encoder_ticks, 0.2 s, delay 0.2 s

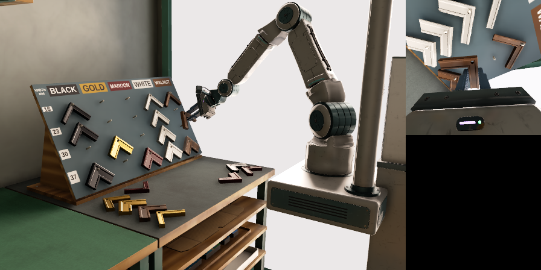R joints 34 29 25 116 -15 -16 115, 680 -98 201, 82 3 -56, 52 -44 73, 22. Torso joints 510. Camera -277 1203 449, 55 -81 -20, -82 -57 1
2432,2377,2331,3364,1877,1861,3351,22,510

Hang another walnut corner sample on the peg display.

2551,2457,2432,3296,1848,1826,3486,0,511
